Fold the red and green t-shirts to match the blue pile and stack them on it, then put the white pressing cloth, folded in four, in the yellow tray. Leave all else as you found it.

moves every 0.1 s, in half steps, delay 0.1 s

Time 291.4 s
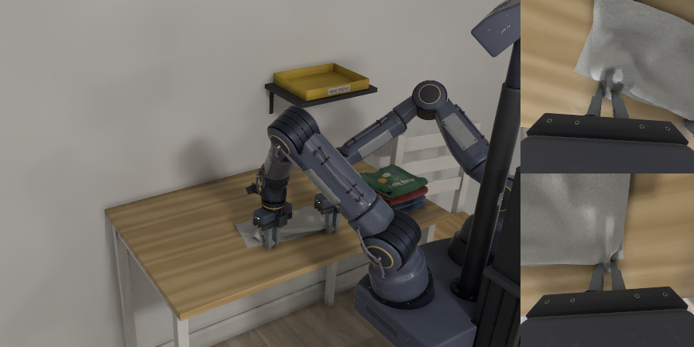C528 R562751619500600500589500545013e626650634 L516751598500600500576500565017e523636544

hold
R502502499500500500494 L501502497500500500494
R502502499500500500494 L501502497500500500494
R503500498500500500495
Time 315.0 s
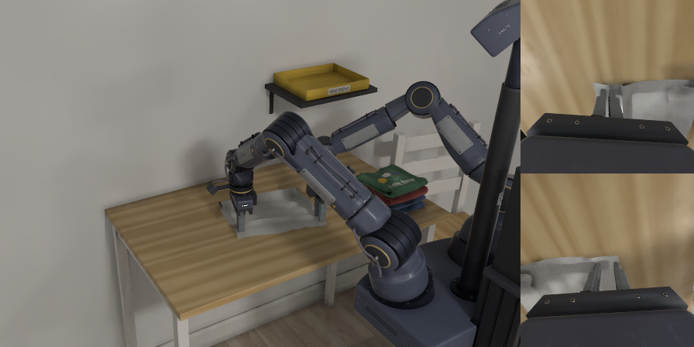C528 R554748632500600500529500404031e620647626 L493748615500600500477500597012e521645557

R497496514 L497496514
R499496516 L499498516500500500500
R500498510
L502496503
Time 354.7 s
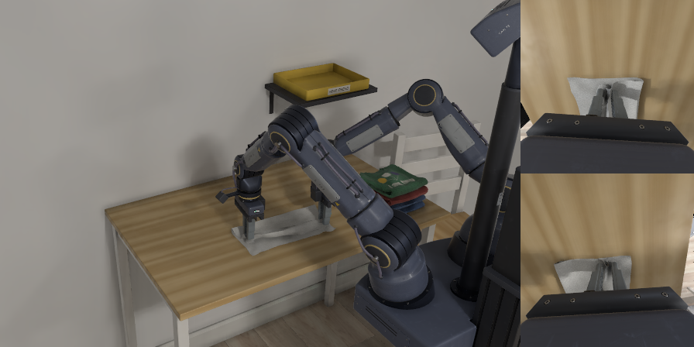C528 R557749629500600499540499408015e621646626 L499748605500600499461501592015e524638551

R502506499 L502512499
R503506501 L502514499
R503504501 L502510499
L502504499
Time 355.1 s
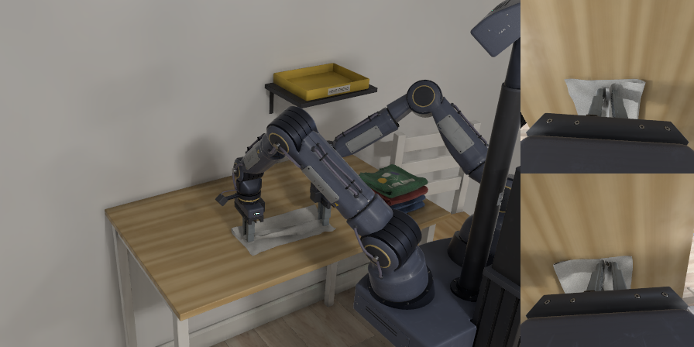C528 R557751629500600500540500408015e621646626 L499751605500600499461501592015e523640552

hold
R502500499
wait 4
R502500499
hold
L502500499
hold
hold
R503500498500500500505 L502500499500500500507
L504500495
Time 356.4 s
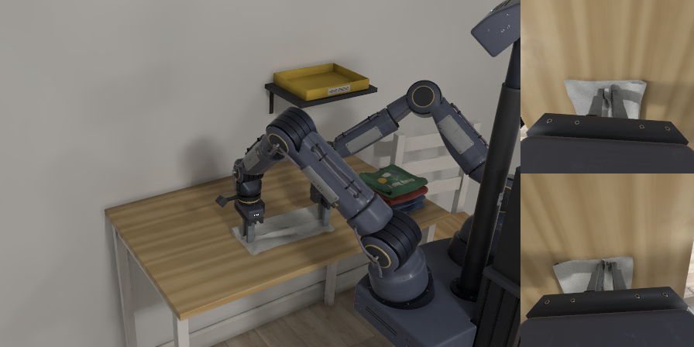C528 R557751629500600500540500408015e620647626 L499751605500600499461501592015e523640552

R504500495500500500510 L504500492500500500514
R505500494 L506500491
R504500492500500500515 L506500491500500500520
R504500495 L506502491
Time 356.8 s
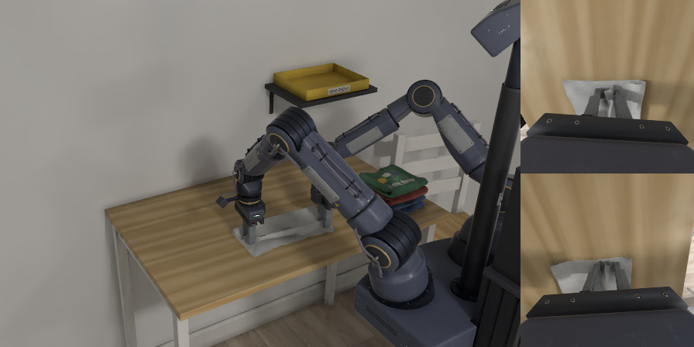C528 R557751628500600500540500408031e620646625 L499751604501600499461501592032e523640552

R505500494500500500505 L504500492501500502507
R505500494 L506500491
R505500494500500500505 L506500491500500500507
R505500494 L506500491
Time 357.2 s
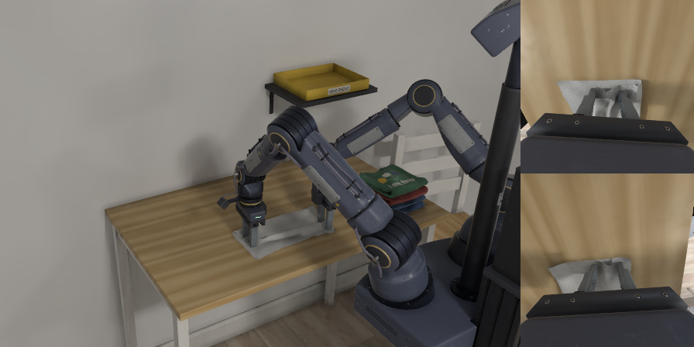C528 R558751627500600500540500408041e621646625 L500751603500600500461500592048e523639551

R505500494500500500505 L506500491500500500507
R505500494 L506500491
R504500495498500501506 L504500492500500500507
R503500493 L504500492
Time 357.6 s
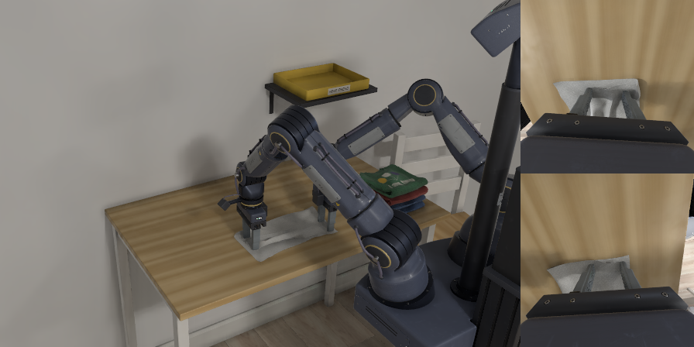C528 R558751625500600500540500408052e621645624 L500751601500600500461501592061e524638550

R504500495 L507500493
R504500495
L503500498
hold
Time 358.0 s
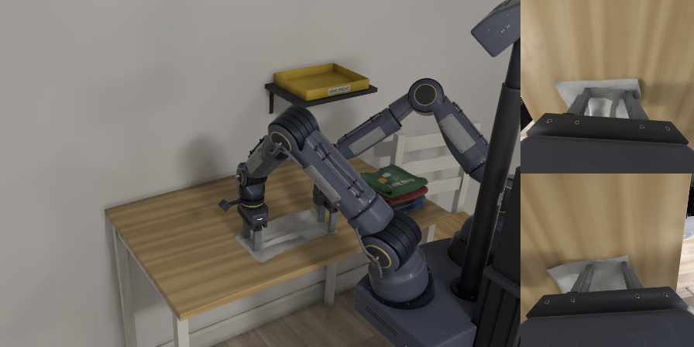C528 R558751624500600499540499408052e621645624 L501751600501600499461501592062e524638549

hold
R502480499502500499497 L502482499501498502497
R502464499503500501505 L502464499501498502492
R497464502501496502500 L502464503501494502493
R491478508500492500500 L501476509501490502488
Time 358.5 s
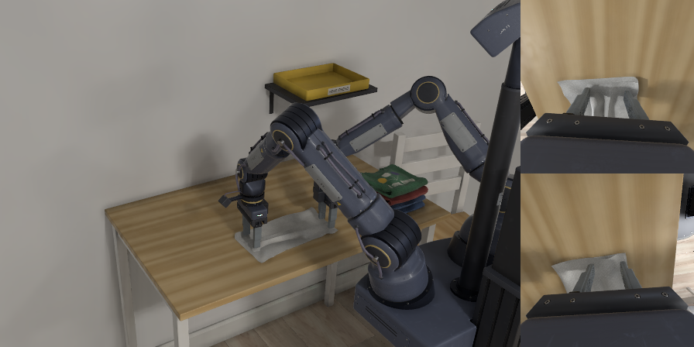C528 R558746624500600501540501408047e622643623 L501747600500600500460500591057e525636547

R479488519500492500500 L500486517500490500500
R471490528500492500495 L499488523500490500491
R460490537500492500500 L499492530500490500500
R450494544500492500500 L496492537500490500495
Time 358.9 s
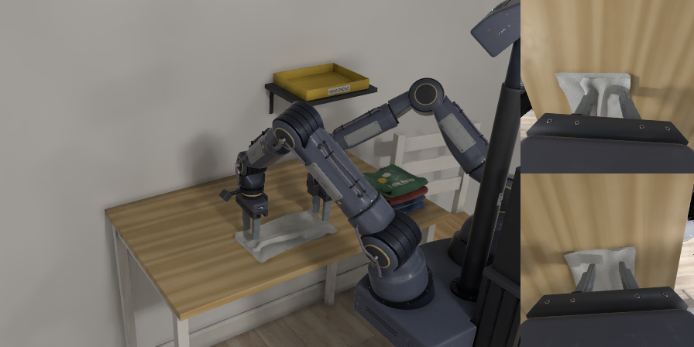C528 R553744629500600500546500411042e621645624 L500744604500600500453500588045e526635548

R440496554500492500500 L495494542500490500500
R438496555500492500500 L496496544500490500500
R463498535 L498498528500494500500
R489498512501498502497
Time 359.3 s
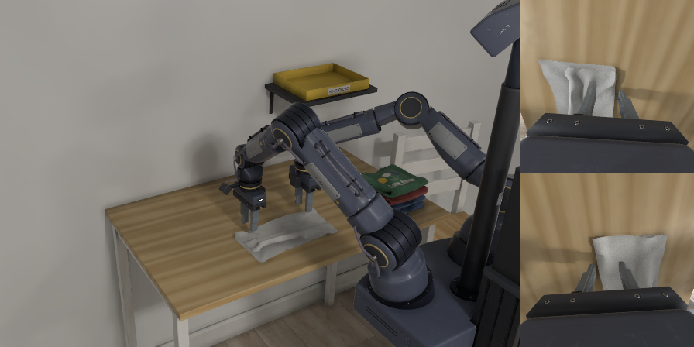C528 R540743640501600500551499414042e613655626 L499743613500600500446500584040e526638554

hold
hold
L503498501
hold
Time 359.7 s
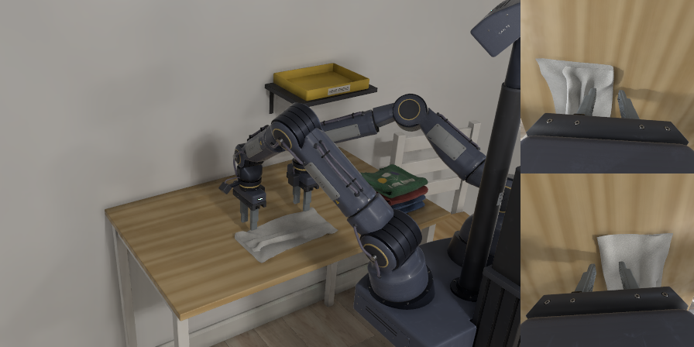C528 R540743641500600500551500414042e612657626 L499743613500600500446500584040e526639555

hold
hold
L517496476501502502497
L531492454501504502494
L537492448500504500500
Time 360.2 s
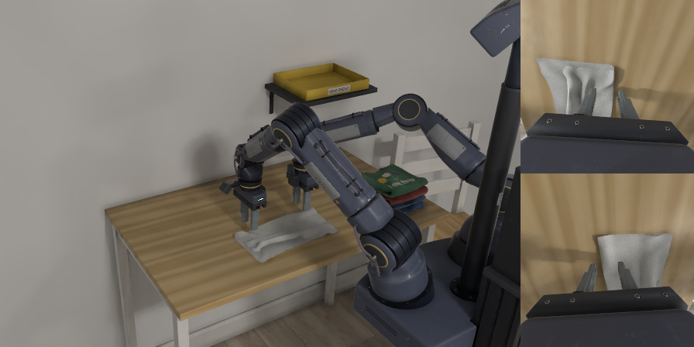C528 R540743641500600500551500414039e612657626 L500743612500600500447500585040e526637554

L533496456500504500493
R502500499 L528500463500504500500
L524504468
L522510472499502498500
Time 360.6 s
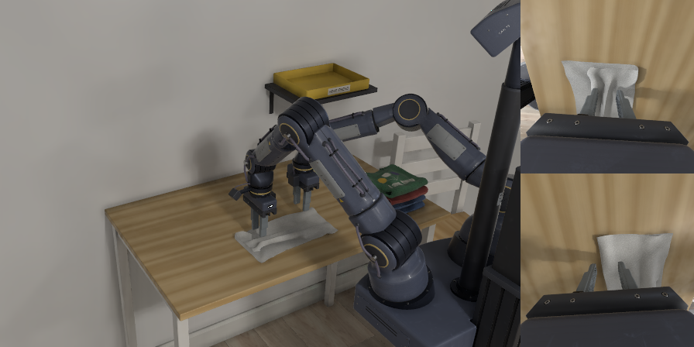C528 R540743641500600500551500414039e612657626 L507742602499600501449499586033e529632547

L518512477
L510508486500502500500
hold
L503498498
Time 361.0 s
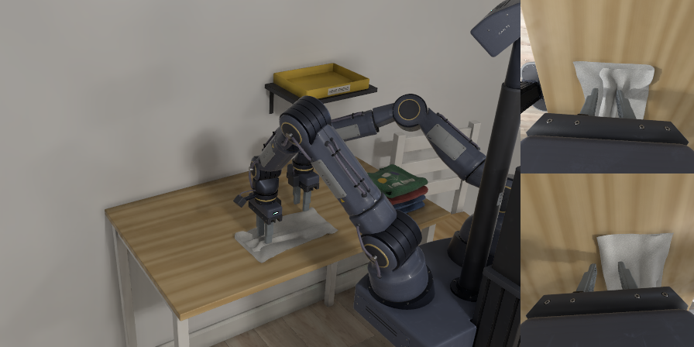C528 R540743641500600500551500414039e612657626 L510745598500600500450500587033e530631545

hold
L503500501
L501512502
L499526503
L498526501
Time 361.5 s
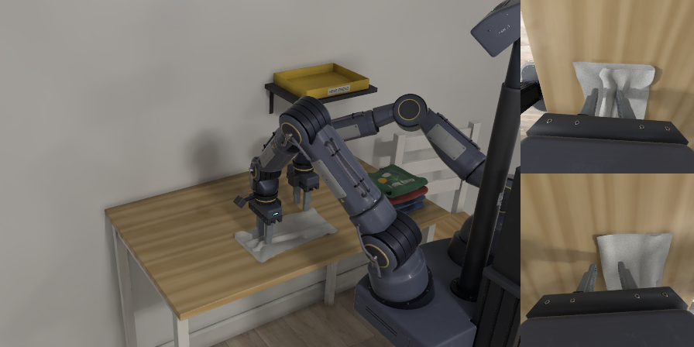C528 R540743641500600500551500414039e612657626 L510746597500600500451500587033e530631546

L500518500500500500493
hold
L503500498500500500487
L504498495
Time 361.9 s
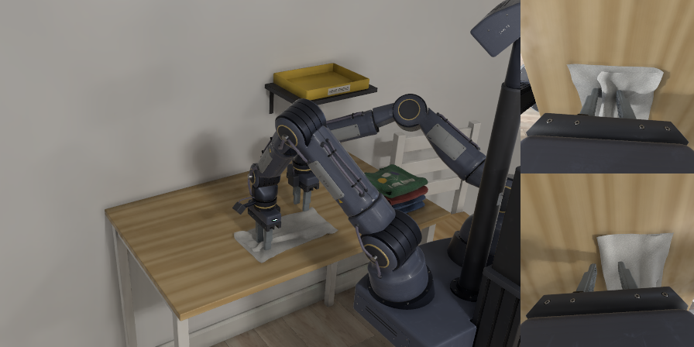C528 R540743641500600500551500414039e612657626 L510750598500600500451500587033e528633548

L505498494500500500486
L505498494
L507498493498500501495
L507498493
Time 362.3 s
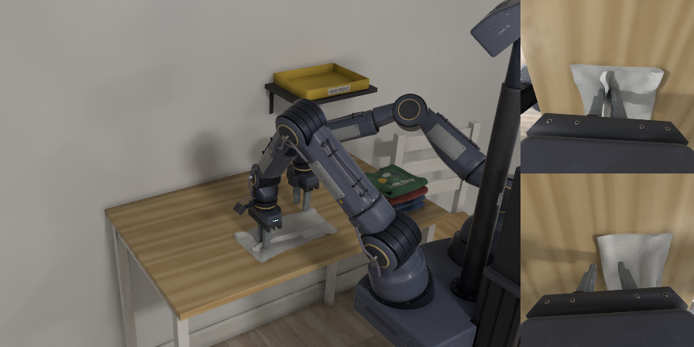C528 R540743641500600500551500414039e612657626 L510750597500600500451500587013e528633547

L507498493500500500495
L504500492
hold
L504502495
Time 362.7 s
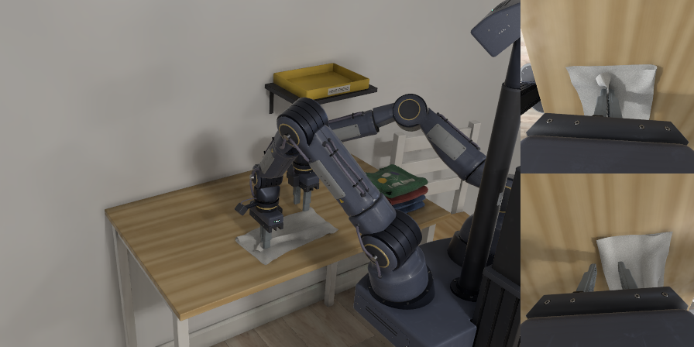C528 R540743641500600500551500414039e612657626 L511750595500600500451500587002e529632547

hold
hold
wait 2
L504490492
L505480487500502500500
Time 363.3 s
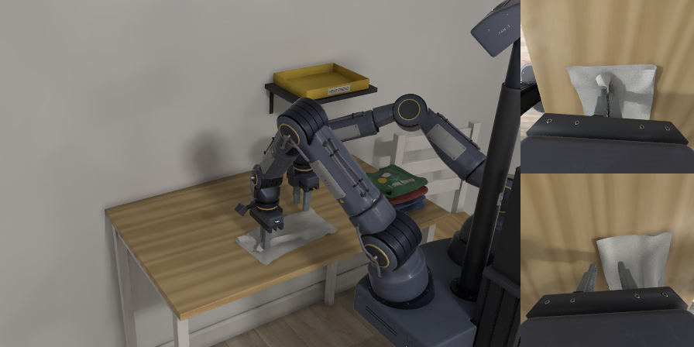C528 R540743641500600500551500414039e612657626 L511750595500600500451500587002e529632546

L504482485
L505490482
L505496482
L506498484500500500510
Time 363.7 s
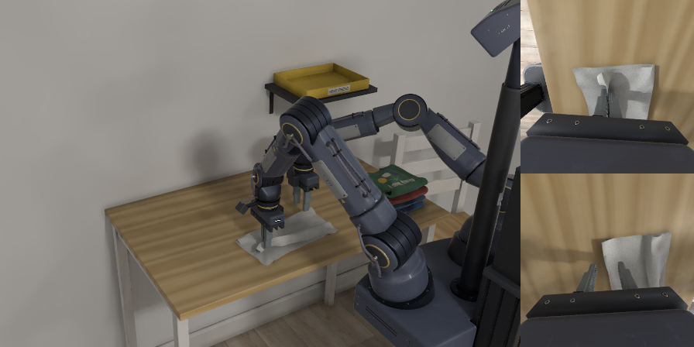C528 R540743640500600500551500414039e612657626 L512747592500600500452500587002e530630543

L508498487500500500507
L509498489500500500514
L508496490
L506496491498500501522
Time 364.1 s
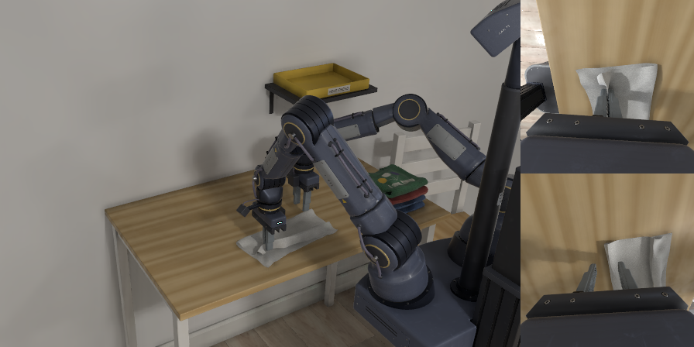C528 R540743641500600500551500414039e612657626 L513747589500600500451500587002e531629541

L505498494
L505496497500500500510
L503488498501502502500
L504478499501506502508
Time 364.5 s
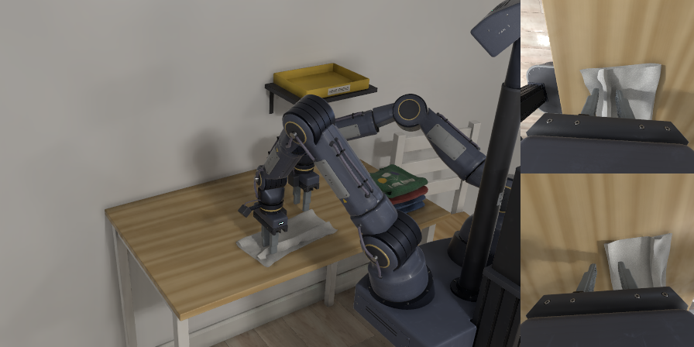C528 R540743641500600500551500414039e612657626 L513747588500600499451501587032e532628540

L504466502500508500500
L505460504500506500500
L504472502
hold
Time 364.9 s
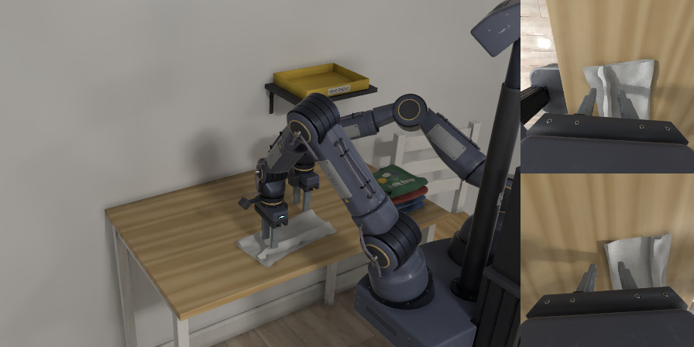C528 R540743641500600500551500414039e612657626 L514741588500600500455500590040e534626537

hold
hold
hold
R510492483501514502500 L495496513499514498500
R519486465502528503503 L488492528498528497503
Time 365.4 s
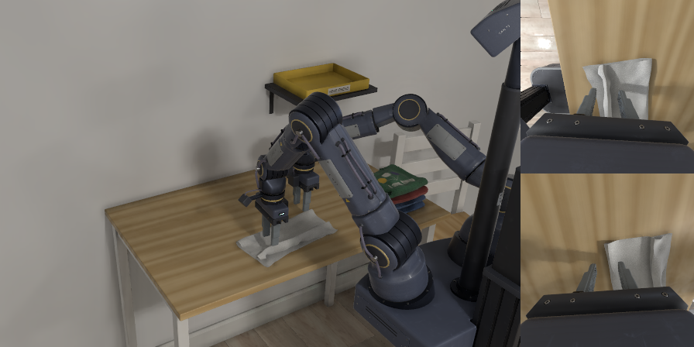C528 R540743641500600500551500414039e612657626 L514740588500600500456500590040e535625536

R522484458503532505500 L487492534498532497500
R520486459503532505504 L488494532499530498500
R517486461503532505500 L490496534499530498500
R516486460502534503500 L491496533499532498500
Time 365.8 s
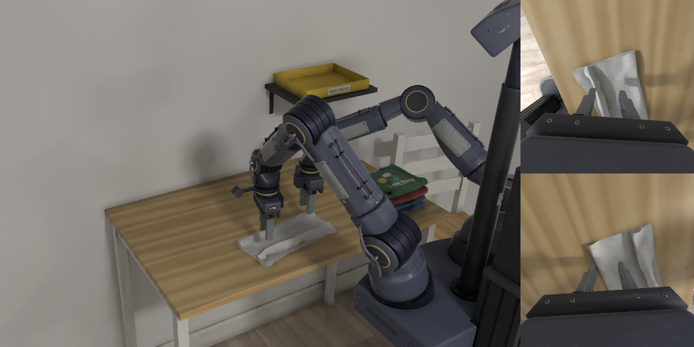C528 R543741634498600502534503406040e616648622 L511739594502600498473502596043e531628540

R514490464502532503500 L493496529499532498500
R512492465502532503500 L495496528499532498500
R510492469502532503500 L497496527498530497500
R507494468502534503503 L499498527498532497503
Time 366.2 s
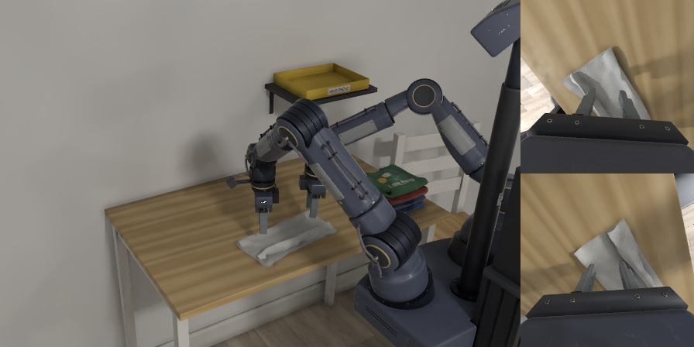C528 R546739625496600506506506400043e617641616 L509738602503600496500504600043e528632544

R505496472503534505500 L502498523499532498500
R503496476503532505500 L502498520499532498500
R500498476502530506500 L506498520498530497500
R497500475502530506504 L509500520499528496500
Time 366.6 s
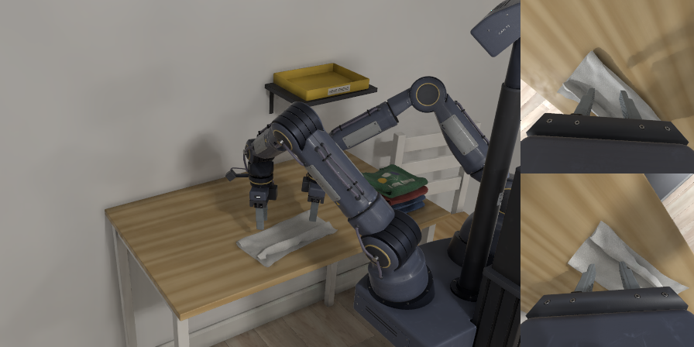C528 R547738620494599509484508402043e617637610 L508738606504600494520505598046e525636548

R496500476500530507500 L512502521499528496500
R493500476500530507500 L512502521498528494500
R487502475501530509500 L515504521498528494500
R483506473501530509500 L518504522501528494503
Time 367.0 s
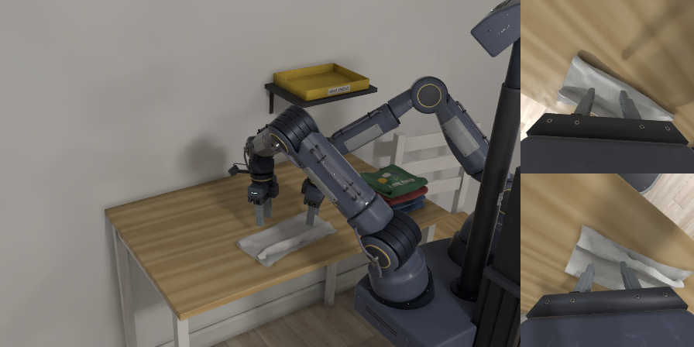C528 R546738615492599511462507408047e615636604 L510738611506599492541505591046e524639552

R483506473501530509500 L521506520499528496500
R482508474500530507500 L522508521498528494500
R477508474500530507500 L525508522498528494500
R474510477501532509503 L526508521498530494500
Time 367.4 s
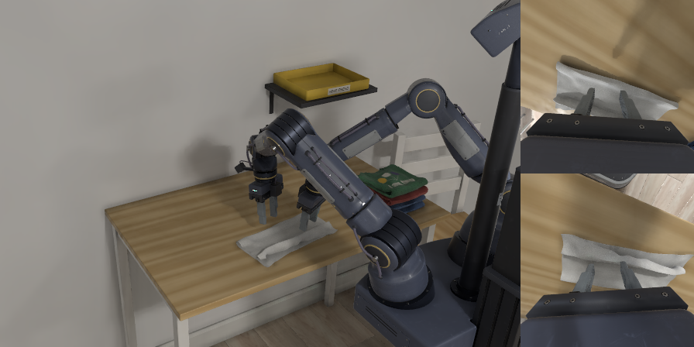C528 R542740608489598514440504420047e612636597 L514740616509599489562503579049e522643556

R472510478501530509500 L530510518499528496500
R474510479501528509500 L529510517499526496500
R484508487501518504500 L518506509501516497500
hold
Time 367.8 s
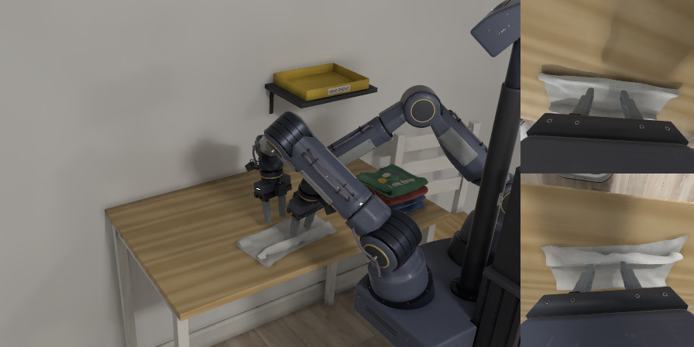C528 R535742603486597518423501436050e607639590 L520743620510598486577501564049e522646561

R502498499
L503498501500500500500
hold
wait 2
R499512503 L502512499
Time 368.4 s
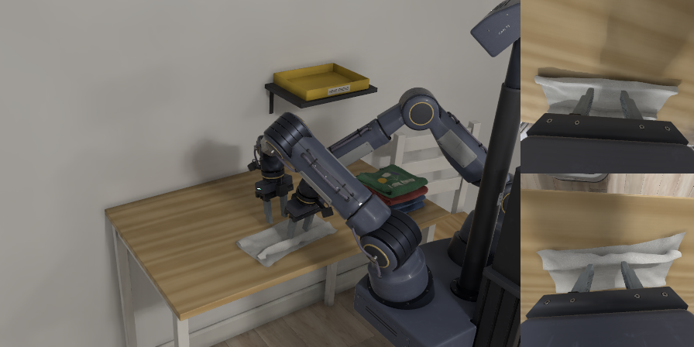C528 R534743603486597518421500438050e606639589 L520743621511598486579500562049e522647561

R498526504 L501526497
R496534505 L499532498
R495530503501498502500 L499528498
R498516504 L502518499
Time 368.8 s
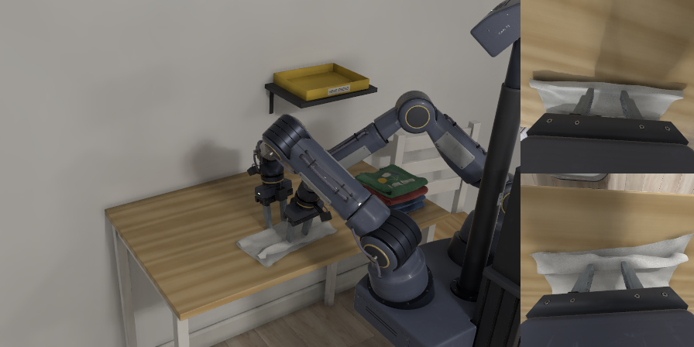C528 R534748603487597518421500438050e604642589 L520747621511598486579500562049e521649562

R501504502 L502506499
hold
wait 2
R502500499 L502500499
R502502499 L503504498
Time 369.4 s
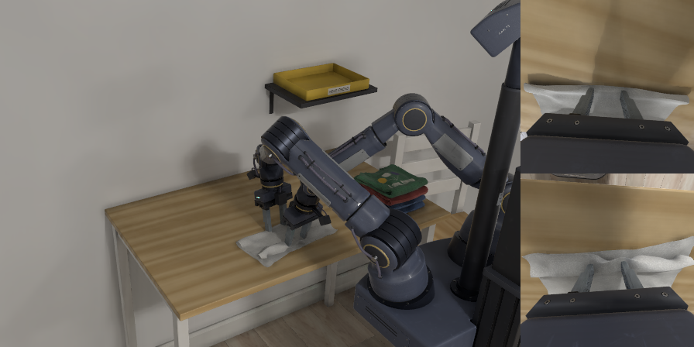C528 R533750604486597518422500438050e603643589 L520750621511598486579500562049e520650563

R502504499 L503506498
R503504501 L503504498
L503504498
L503506498
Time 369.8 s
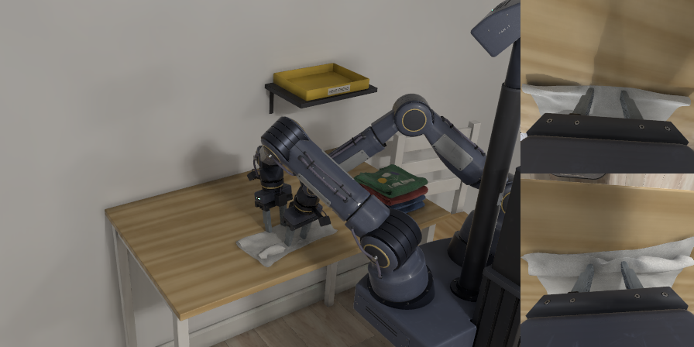C528 R533750604486597518422500438050e602644589 L520751620511598486579500562049e520650563

R501504502
hold
hold
hold
R503504501500500500496 L503506498499500498497
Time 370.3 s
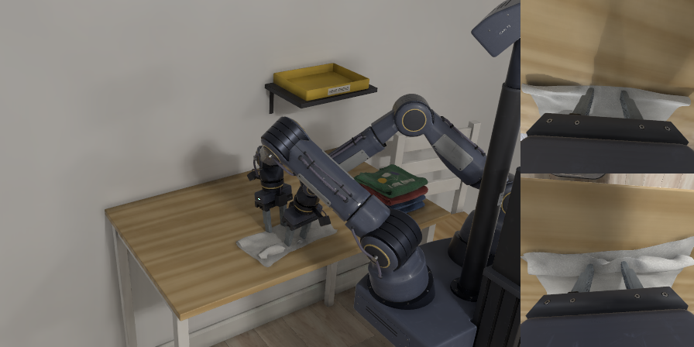C528 R533750604485597518422500438050e602644590 L520751620511599487578500562049e520650563

hold
L502506499500500500500
hold
hold
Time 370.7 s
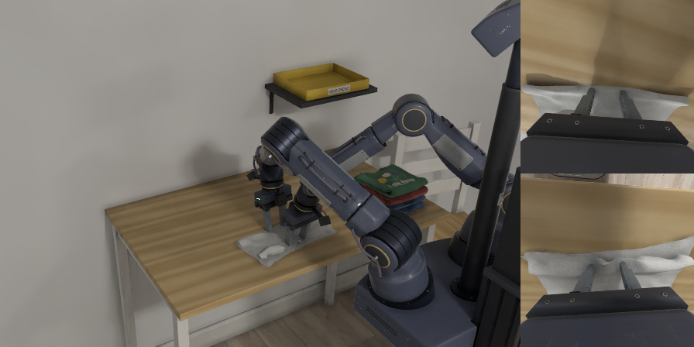C528 R533750604485597518422499437046e602644590 L520751621511599487578500562046e520651563

L503504498
R503506501500500500496 L503504498500500500497
L503506498500500500497
L503506498500500500497
hold
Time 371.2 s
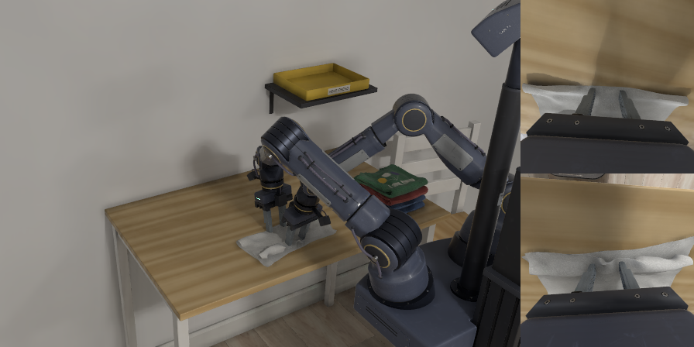C528 R533750604485597518422499437042e602644590 L520751620511599487578500562043e520650563

R504504499502502499496 L503504498499500498497
hold
R503506501 L503506498
hold
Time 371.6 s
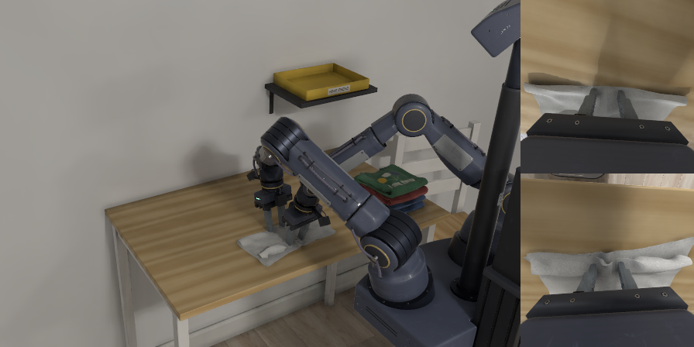C528 R533750604485597518422500438039e602644589 L520751620511598487578500562038e520651563

R504506502499500498497 L504506499500500500497
hold
R506506501
hold
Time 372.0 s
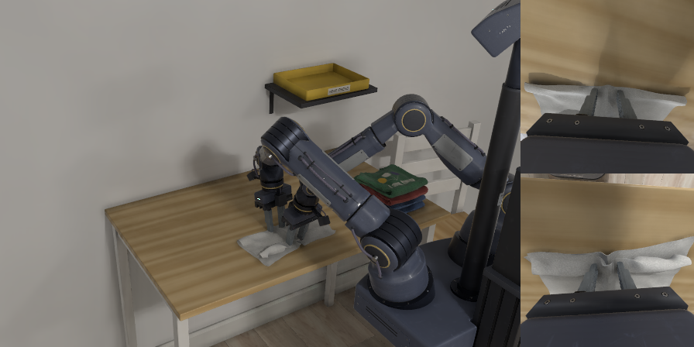C528 R533750604485597517422499438036e602644590 L520751620511599487578500562035e520650563

L503504498
hold
L503506498
hold
hold
hold
hold
hold
hold
hold
hold
hold
hold
R504508499
hold
R506506501
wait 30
R504508499500500500496 L503504498499500498496
hold
R506506501 L504506499500500500500
hold
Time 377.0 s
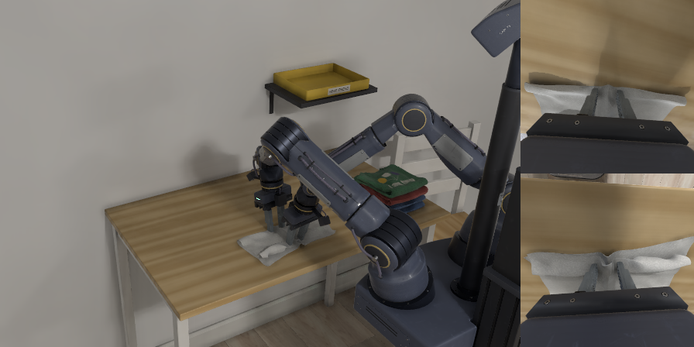C528 R533750604485597517422499438032e602644590 L520751620511598486578500562031e520651563

R503506501502500499496 L504506499500500500496
hold
R504506499
hold
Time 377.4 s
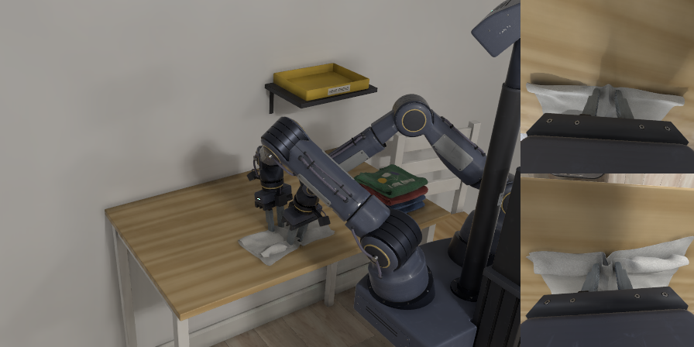C528 R533750604485597518422500438028e602644589 L520751620511599487578500562028e520650563

hold
hold
hold
hold
hold
hold
hold
hold
hold
hold
hold
R504508499
hold
R504506499
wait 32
R504508499499500498496 L503504498499500498496
L502506499
R506506501
hold
hold
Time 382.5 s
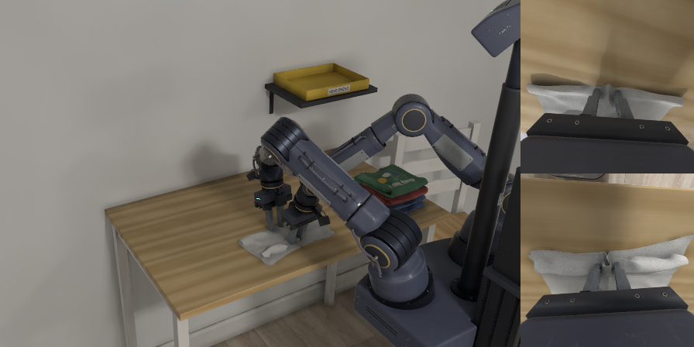C528 R533750604485597518422499438024e602644590 L520751620511598486578500562028e520651563

L504506499
R504506499502500499496 L504506499500500500496
hold
R504508499
